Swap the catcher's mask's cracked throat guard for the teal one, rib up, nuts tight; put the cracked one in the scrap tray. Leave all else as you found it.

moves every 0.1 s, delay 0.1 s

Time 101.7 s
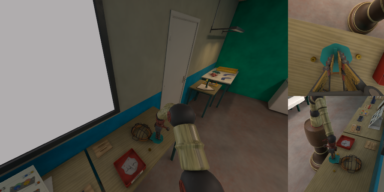C531 R539710402500600499448500415013e542570324

R501499499
R501501500
R501503501501499500500
R501504500
R501504499
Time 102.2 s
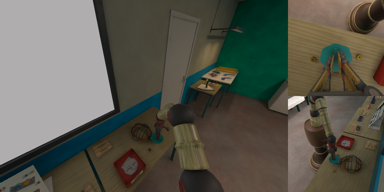C531 R539711403500600500449500414013e542571325

R500504499
R500504499
R500505498
R500504498
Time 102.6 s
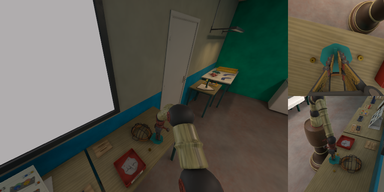C531 R539714403500600500449500414013e542572326

R500504499
R500504499
R500504499
R500503499500500500500
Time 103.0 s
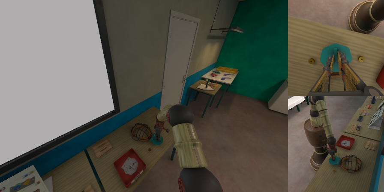C531 R539716403500600500449500414013e542574327

R500504499
R500505499
R500498499
hold
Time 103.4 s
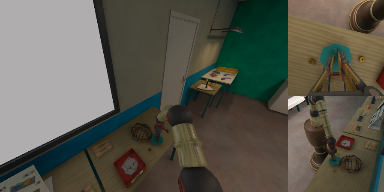C531 R539717404499600501449500414013e542574328

hold
hold
hold
R501499498
R501499498500500500524
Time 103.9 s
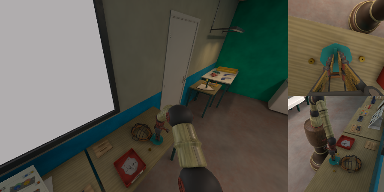C531 R539716403501600500449500414013e542574327

hold
hold
hold
hold
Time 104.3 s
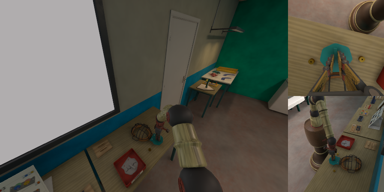C531 R539716403501600500449500414013e542574327

hold
hold
hold
hold
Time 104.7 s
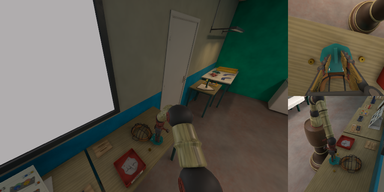C531 R539717403501600500449500414037e542574327

hold
R500489500500499500503
R501480503500497500500
R505479518500489500500
R510488533500479500500
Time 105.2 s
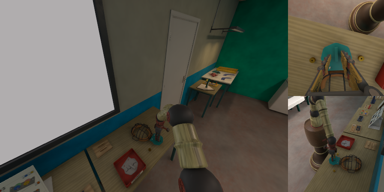C531 R539713404501600500450500413037e542572326

R513496545500469500500
R513501547500463500500
R512503543500464501500
R510505535501468501500
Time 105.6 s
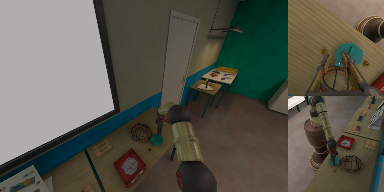C531 R544711420501600499489499401040e544580334

R507511523501474500500
R504518512501480500500
R501519505501487500500
R500515501501492500500
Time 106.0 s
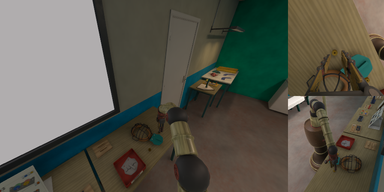C531 R547716431500600499527499404040e546590342

R499508498501496500500
R499502498501498500500
hold
hold
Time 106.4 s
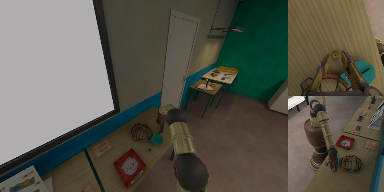C531 R547721431500600500535500406040e546592343

hold
R498504499
R498509500500500500482
R498512499
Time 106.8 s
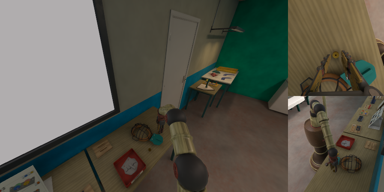C531 R547722432500600500535500406040e546593344

R499510499
hold
R500500499
hold
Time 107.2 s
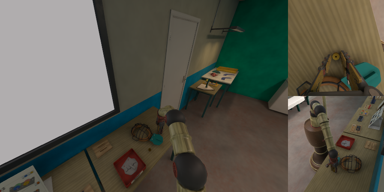C531 R546726432500600500535500406030e546596345

hold
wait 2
R500498499501500500496
hold
hold
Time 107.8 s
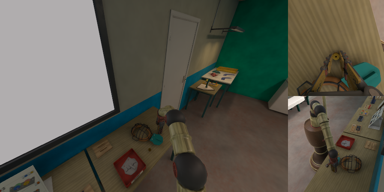C531 R546726432500600500535500406024e546596345

hold
hold
hold
hold
R500489499500498499500
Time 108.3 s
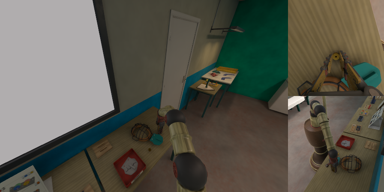C531 R546726432500600500535500406024e546595345

R499478498500495499500
R498465498500485500500
R496460494499474500500
R488465484499463500500
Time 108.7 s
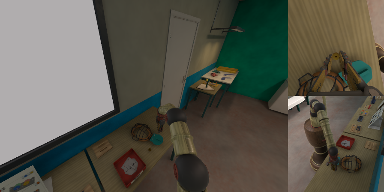C531 R546716431501600501549500413024e545591342

R479476474500458500500
R475489468500459500500
R475496470500463500500
R479500474499470500500
